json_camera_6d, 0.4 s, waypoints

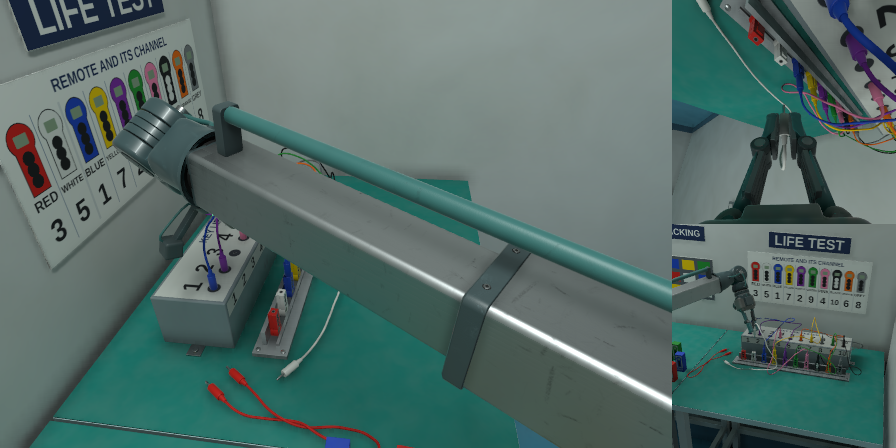R -100 21 674, 44 50 74, -66 -38 65, 10. Base. Camera 538, -4 -85 -53
{"arm": {"position": [-0.100, 0.021, 0.674], "rotation": [-0.611, 0.774, -0.165, -0.660, -0.383, 0.647], "gripper": 0.010}, "base": [0.000, 0.000, 0.000]}

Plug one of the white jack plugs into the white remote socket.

{"arm": {"position": [-0.098, 0.076, 0.698], "rotation": [-0.379, 0.879, -0.290, -0.871, -0.232, 0.433], "gripper": 0.001}, "base": [0.000, 0.000, 0.000]}
